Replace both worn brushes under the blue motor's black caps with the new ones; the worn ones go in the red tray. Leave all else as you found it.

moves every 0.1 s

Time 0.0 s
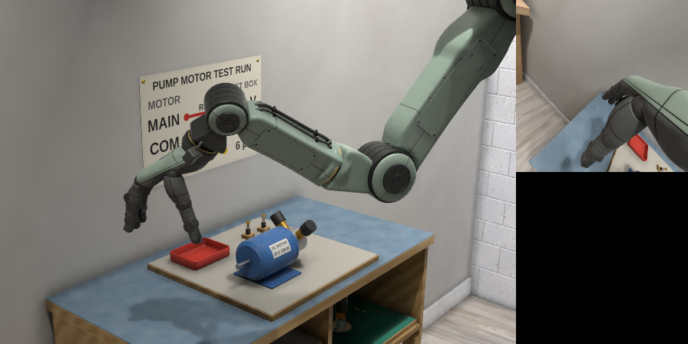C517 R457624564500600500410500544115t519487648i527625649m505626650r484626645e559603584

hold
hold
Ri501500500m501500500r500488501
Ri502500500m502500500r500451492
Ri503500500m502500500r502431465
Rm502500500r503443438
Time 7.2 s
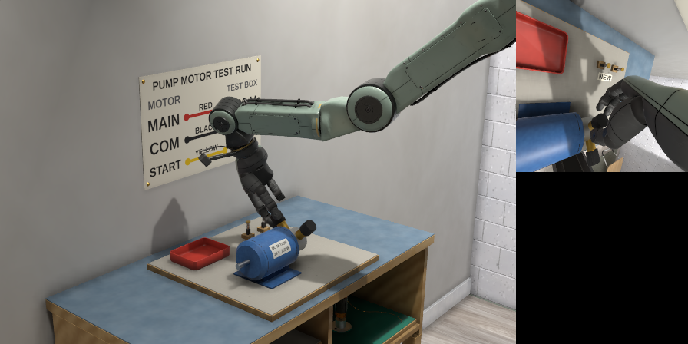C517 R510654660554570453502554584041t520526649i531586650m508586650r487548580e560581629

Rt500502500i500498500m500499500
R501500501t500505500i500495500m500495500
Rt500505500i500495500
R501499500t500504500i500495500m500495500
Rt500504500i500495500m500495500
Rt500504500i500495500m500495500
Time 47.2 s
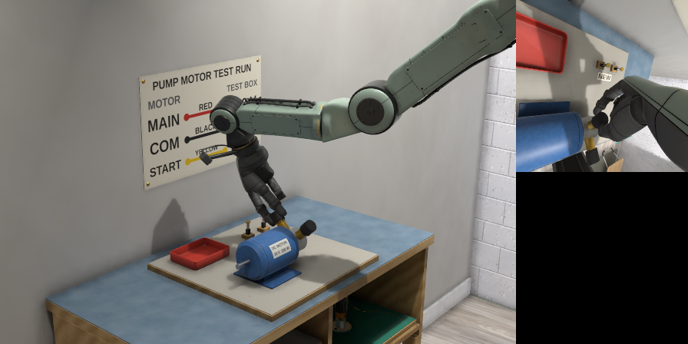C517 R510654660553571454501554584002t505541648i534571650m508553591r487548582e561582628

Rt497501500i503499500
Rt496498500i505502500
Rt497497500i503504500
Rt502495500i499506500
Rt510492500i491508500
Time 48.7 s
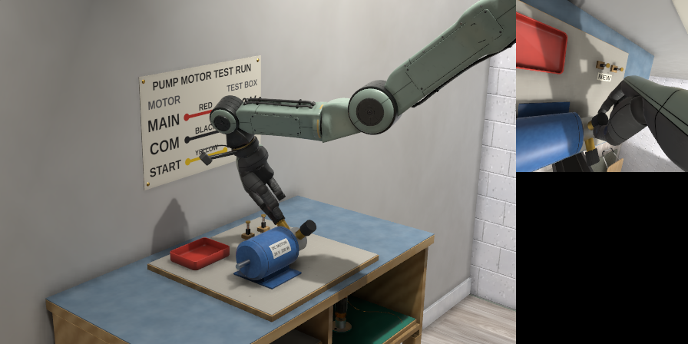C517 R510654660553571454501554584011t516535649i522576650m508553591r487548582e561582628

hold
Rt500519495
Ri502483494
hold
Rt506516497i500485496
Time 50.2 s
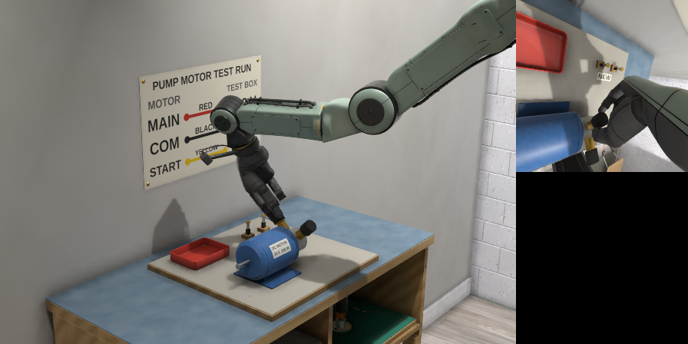C517 R510654660553571454501554584018t517530648i522582650m508553591r487548581e561582628

Rt503501500i497501500
R499499501t501505500i499497500
R498498502i500496500
Rt500504500
Rt500499500i500496500
Ri500496500
Rt500502500i500499500
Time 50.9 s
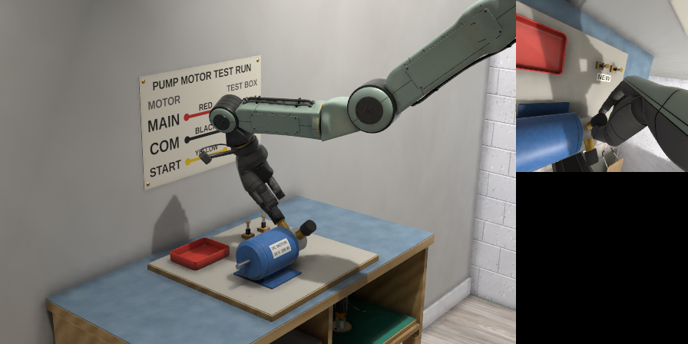C517 R510653660553571454501554584014t519532649i520577650m508552589r487548580e561581629

Rt501508499i501495499m500500499r500501498
R500499500499499500500t501512497i501491497m500500496r500500496
R500499500494492505500t501513497i502489497
R500500500487482512500t501513497i502487497m500500496r500500496
R500500501482476516500m500500496r500500497
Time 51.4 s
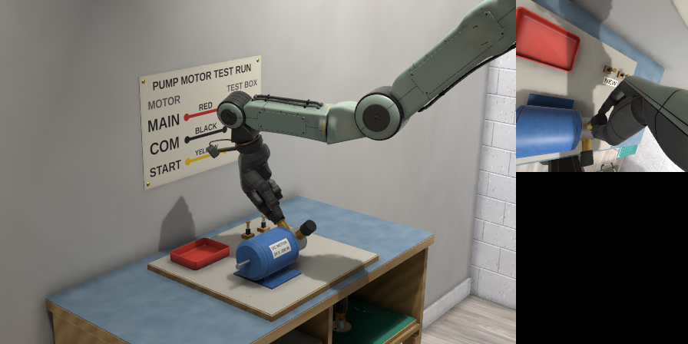C517 R510653660554571454480564574011t520534649i521577650m508552585r487548575e565585629

R500500500481475517500m500500496r500500497
R499500500481475518500m500500496r500501497
R499500500480474518500
R500501500480474517500m500500496r500501497
R500500500480475517500
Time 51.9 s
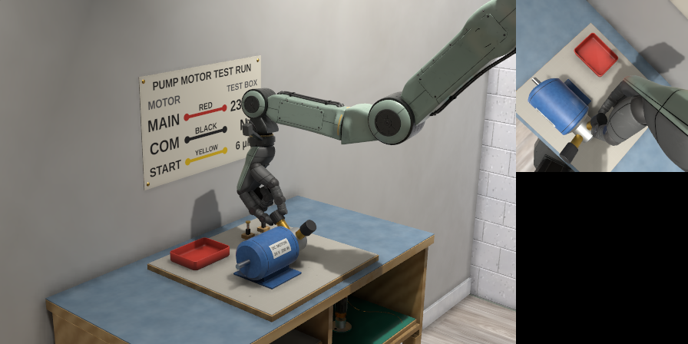C517 R510653660554571455435570531011t520534649i521576650m508552579r487549571e573589635

R500500500480475518500m500501497r500501497
R500500500481475517500
R499500500486483512500
R500500500494494505500m500501499r500502499
R500500500499499501500
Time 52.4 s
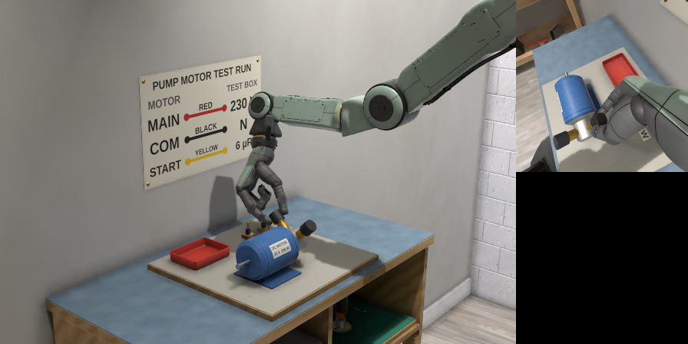C517 R510653660553571454417554487012t520534649i521576650m508554576r487552567e572584643

hold
R500500500
R500500501
R499498502
R498497502
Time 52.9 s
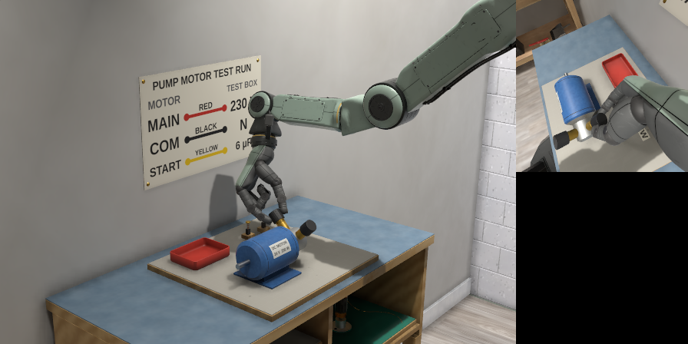C517 R509653661553571454417554487012t519534649i521576650m508554576r487552567e572583644

R497497501
R498498501
hold
hold
R500489509503502501500
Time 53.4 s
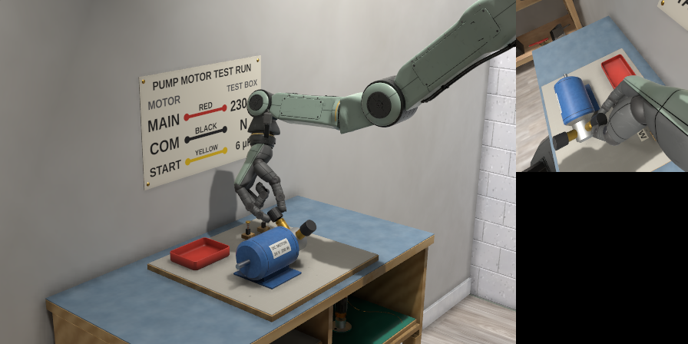C517 R509652661553571454417554488012t519534649i521576650m508554576r487552567e571582644

R500479517506504502500t501512497i501490497
R505484515508506502500t501511497i501491497
R511494507509507502500t501510498
R515499503510507502500t501509498i501492498
R516499503511508502500
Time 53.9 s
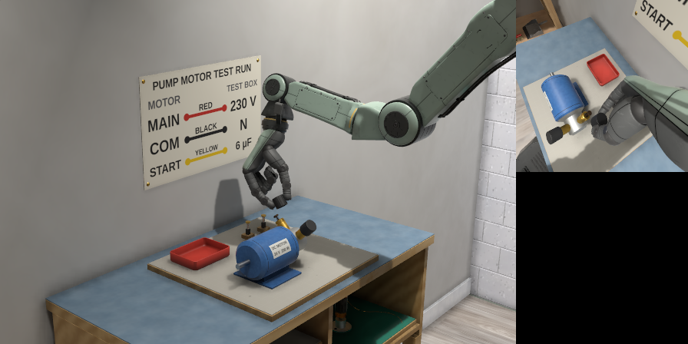C517 R512646668545580460414551505012t519534649i521577650m508554576r487552567e580592639

R518500503511510503500
R522502503512511504500t501508498i501492498
R525504503513512505500
R526507502514514507500
R526511500515516508500
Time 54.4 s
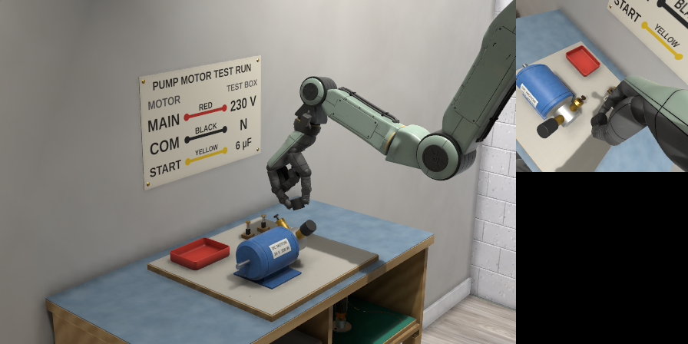C517 R523648670528592472414537536012t519534649i521577650m508554576r487552567e599606626

R524517497516516509500
R521522495516514510500i501493498
R518526493516512511500
R516528493515511511500
R512531495511507508500
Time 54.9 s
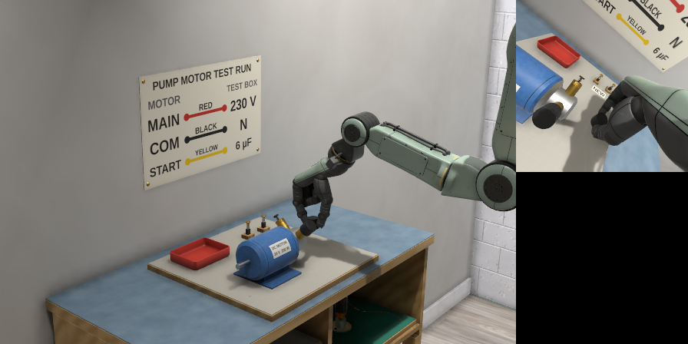C517 R533660669504600496423506564012t519535649i521578650m508554576r487552567e624615604

R507535497
R502532499501500501500
R500525500
R500514500
hold
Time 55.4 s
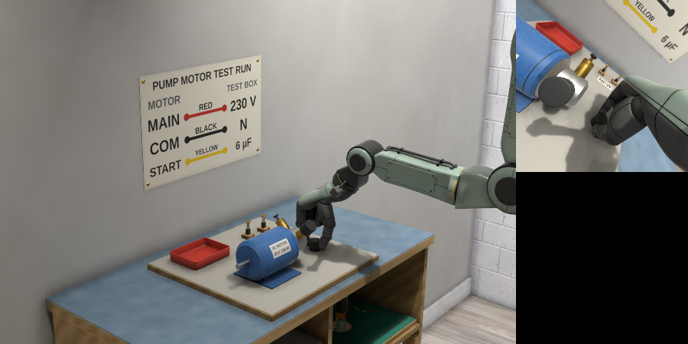C517 R535674668500600500425500566012t519535648i521578650m508554576r487552567e629615600

hold
hold
Rt500506499
Rt500503499i500497499
Rt501500500i500501500
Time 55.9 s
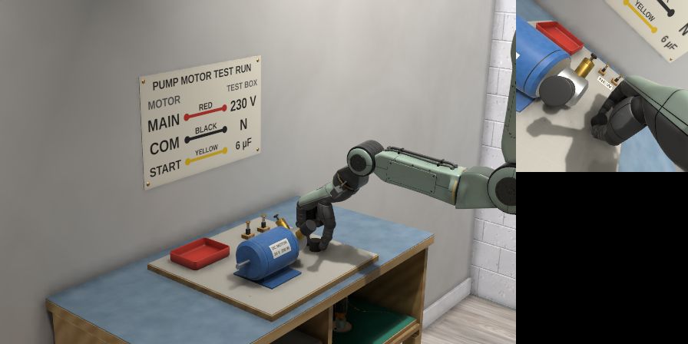C517 R535674668500600500425500566013t519534649i520578650m508554576r487552567e629615600

Rt500499500
Ri500501500
Rt500499500
Rt500498500i500502500
Rt500495500i499504500m500499502r500499502
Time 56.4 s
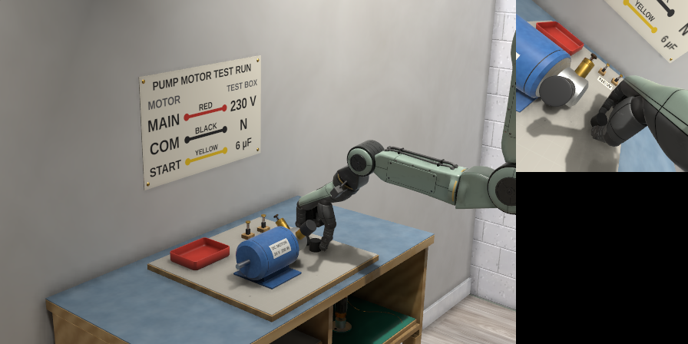C517 R535674668500600500425500566017t519532649i520581650m508554576r487552567e629615600

Rm500499507r500498506
Rr500499506
Ri500501500m500500507r500499506
R500490500m500501505r500499506
R500475500r500498505
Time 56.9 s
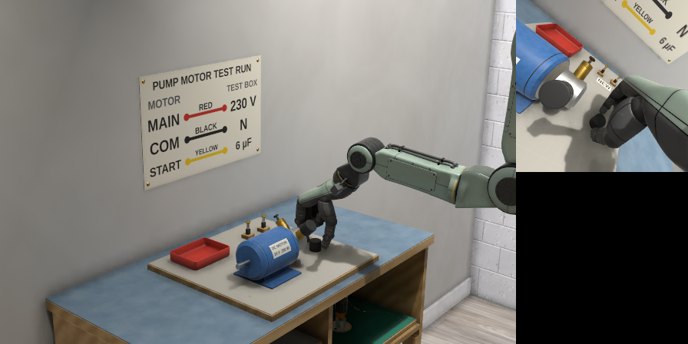C517 R535671668500600500425500566022t519528649i520584650m508553585r487549577e629615600

R500467500m499500503r500499504
R500466500
R500477500m500500502
R500491500m500500502
R500499500
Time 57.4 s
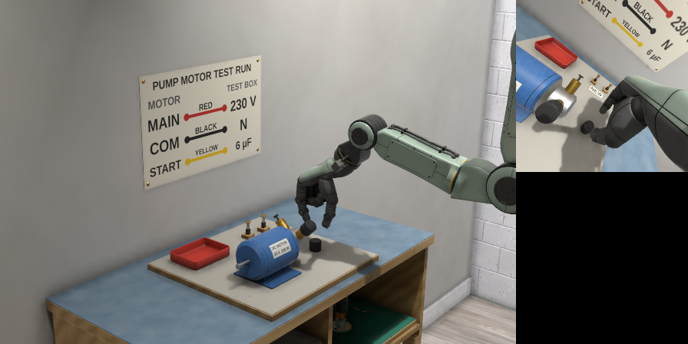C517 R535659668500600500425500566022t519528649i520584650m508553588r487549580e628615600

Rm500499501
hold
Rt500498501i500503501m500500503
Rt500488502i500515502m499503518
Rt500474502i503525502m498523546
Rt500466498i507530499m497549553
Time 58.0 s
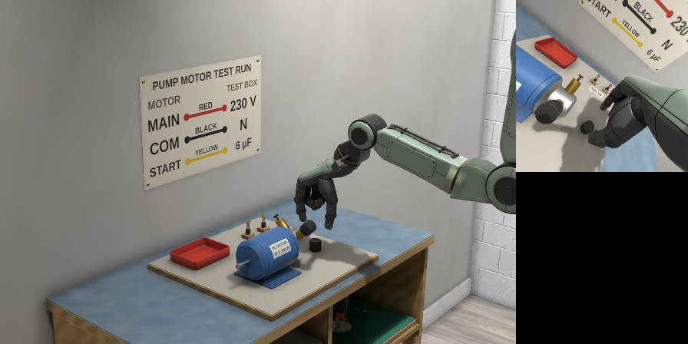C517 R535659668500600500425500566045t519515651i521600653m507556614r487549580e628615600

Rt500472496i507523497m499560536
Ri508515497m502546514
Rm503527502
hold
hold
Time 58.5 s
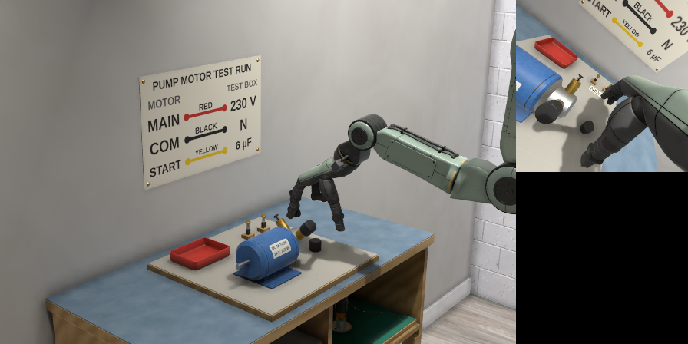C517 R535659668500600500425500566115t519487647i531626649m508624650r487549580e628615600

R491488505495500495500t500509501i500494501m500496499
R483477509489500490500t500512502i500490501m500492500
R478472511487500487500t500513501i500489500m500489500
R475476509486500486500t500511500i500490500m500489500
R473479507486500487500t500511500i500491500m500489500
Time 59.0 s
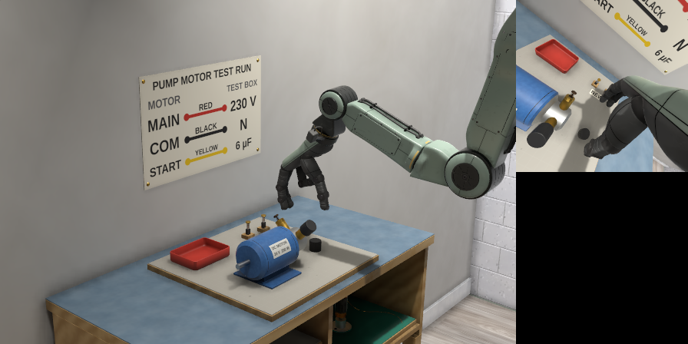C517 R528650671515598485426521564095t519500649i531613650m508615650r487549580e608611616

R472482504487500487500t500511500i500490500m500490500
R471487500489499488500t500511500i500490500m500490500
R471492498490499489500t500511500i500490500m500489500
R471496497490500489500t500509500i500490500m500489500
R475498497491500490500t500509500i500489500m500489500
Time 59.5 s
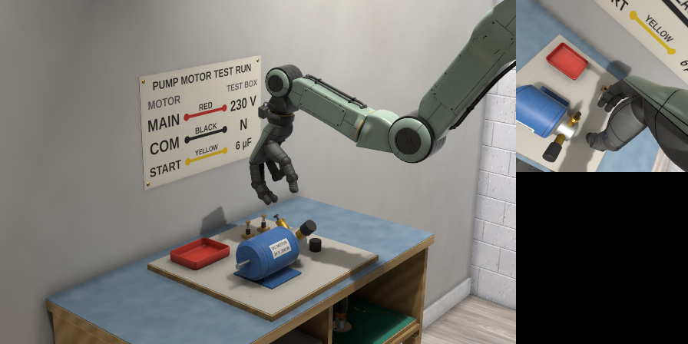C517 R512643670540584463436555554058t519519649i531596650m508596650r487549580e581596632

R481499497493500491500t500509500i500489500m500489500
R484500496494500492500t500509500i500489500m500490500
R484501496495500492500t500509500m500490500
R489505493496500494500t500503500i500494500m500494500
R500515487498500497500t500504500i500495500m500496500
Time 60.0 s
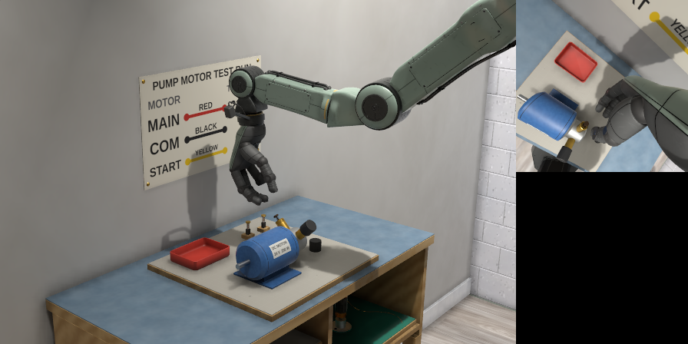C517 R504643667553571454447570547030t519531649i531581650m508580650r487549580e566582638

R508519485t500502499i500498499m500499499
R506511491t501506499i499497499m500496499r500500498
Rt500502500i500499500m500499500r500499500
R500500501t500501500i500499500
Rt500505499i500497500m500498499r500500498
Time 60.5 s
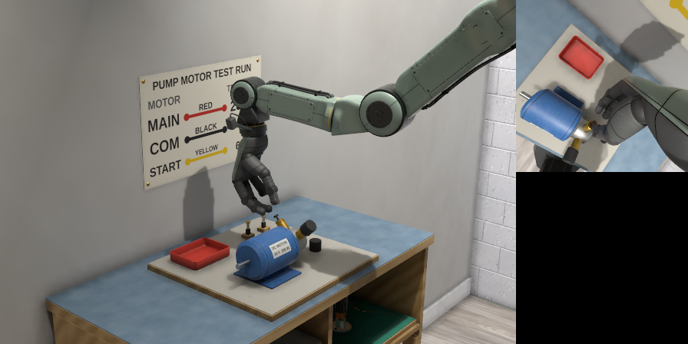C517 R506648663553571454447571547023t520535648i531577650m508577650r487548579e568585635

Rt500499500i500501500m500501500r500501500
R501500499r500500501
R505504496
R508510493
R509512492
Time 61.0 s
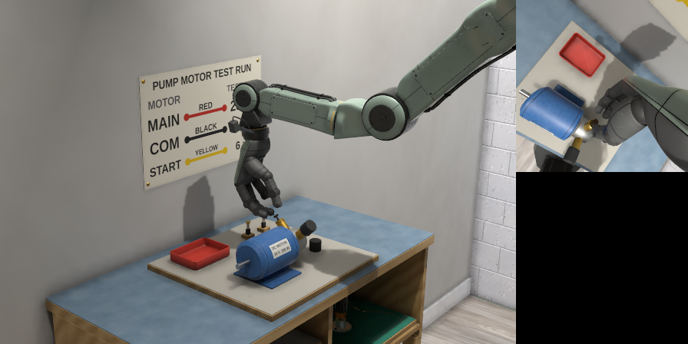C517 R508650662553571454447571547024t519535648i531578650m508578650r487548580e570587634

R508511493499500500500
R505507496
hold
hold
hold
Rt500502500i500498500m500497500
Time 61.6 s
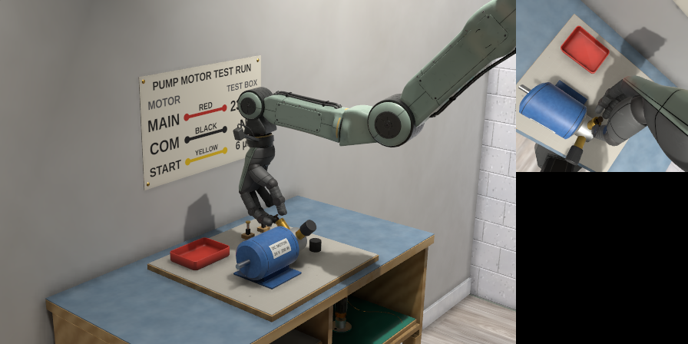C517 R510653660553570453447571546024t519535648i531578650m508578650r487548580e573590633

Rt500504500i500496500m500496500
Ri500496500m500495500
Rt500504500i500496500m500495500
Rt500503500i500496500m500495500
Rt500503500i500496500m500495500
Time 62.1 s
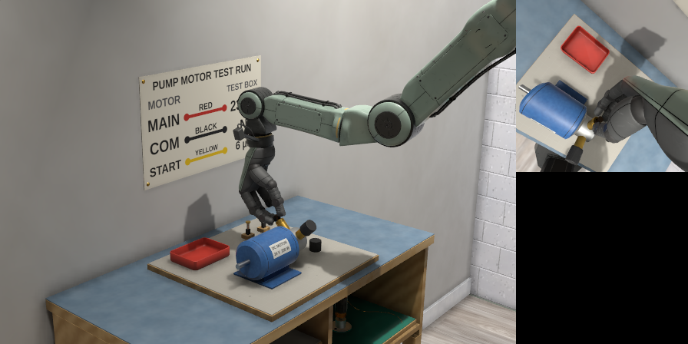C517 R510653660553570453447571546011t520540648i531572650m508570650r487548580e573590633

Rt500503500i500496500m500495500
Rt500503500i500496500m500495500
Rt500503500i500495500m500500499
Rt500501500i500495500m500501499
Ri500499500m500499500
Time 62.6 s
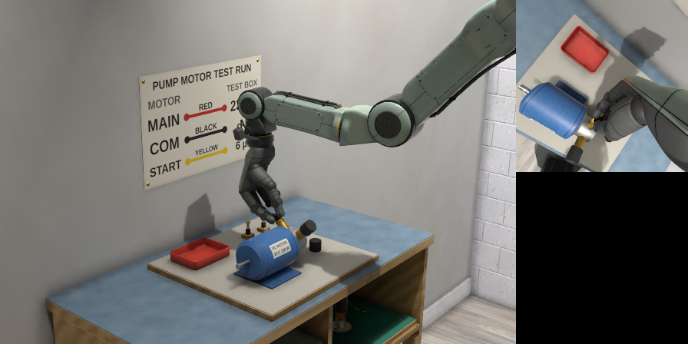C517 R510653660553570453447571546005t520543649i531565650m508568650r487548580e573590633

Rt500503499m500496499r500501498
R499498501r500500497
R496494503t500503499i499499499m500497499r500500496
R488486509500500501500r500500496
R477476515501500502500t499500501i500497500m500500501r500500503
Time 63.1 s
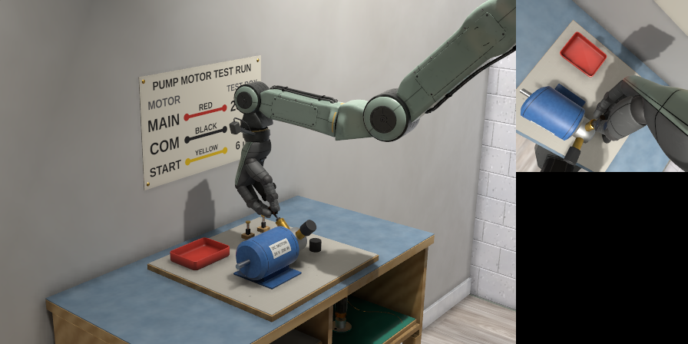C517 R506649662553571453446571546000t520546648i530565649m508564649r487549575e570587634

R468473514502501507500t499502501m500498501
R464483503504502517500i500497501
R463494494506503524500t500505500i500498500
R463500489505504526500t501502499
R463504488504504527500t501503499m500499499r500500497
